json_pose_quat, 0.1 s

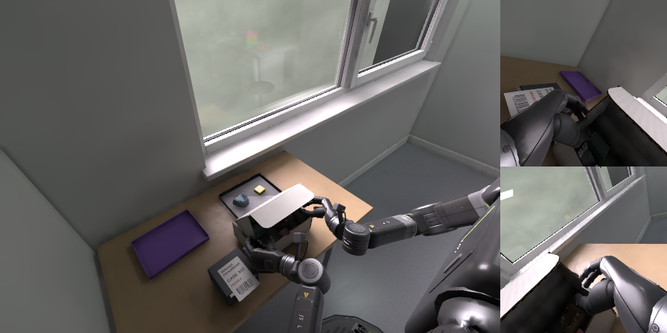R 452 -66 111, 84 34 -42, 38 -93 0, 20, tips 15 30 124, 23 66 125, 5 63 125, -10 40 62, -21 39 57. L 459 151 111, 81 -40 -42, -44 -90 0, 20, tips 15 -30 125, 24 -67 125, 6 -64 126, -10 -41 62, -21 -39 57. Base. Camera 124 411 774, 62 -46 -64, -63 -78 -5
{"right": {"position": [0.452, -0.066, 0.111], "rotation": [0.103, -0.827, -0.163, -0.528], "gripper": 0.020, "thumb": [0.015, 0.030, 0.124], "index": [0.023, 0.066, 0.125], "middle": [0.005, 0.063, 0.125], "ring": [-0.010, 0.040, 0.062], "little": [-0.021, 0.039, 0.057]}, "left": {"position": [0.459, 0.151, 0.111], "rotation": [0.122, 0.822, -0.189, 0.524], "gripper": 0.020, "thumb": [0.015, -0.030, 0.125], "index": [0.024, -0.067, 0.125], "middle": [0.006, -0.064, 0.126], "ring": [-0.010, -0.041, 0.062], "little": [-0.021, -0.039, 0.057]}, "base": [0.000, 0.000, 0.000]}

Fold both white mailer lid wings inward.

{"right": {"position": [0.426, -0.079, 0.119], "rotation": [0.102, -0.831, -0.168, -0.520], "gripper": 0.024, "thumb": [0.015, 0.027, 0.124], "index": [0.023, 0.068, 0.125], "middle": [0.007, 0.067, 0.125], "ring": [-0.010, 0.040, 0.064], "little": [-0.021, 0.039, 0.059]}, "left": {"position": [0.435, 0.165, 0.118], "rotation": [0.122, 0.824, -0.194, 0.518], "gripper": 0.024, "thumb": [0.015, -0.027, 0.125], "index": [0.023, -0.069, 0.125], "middle": [0.006, -0.067, 0.126], "ring": [-0.010, -0.041, 0.063], "little": [-0.021, -0.039, 0.059]}}
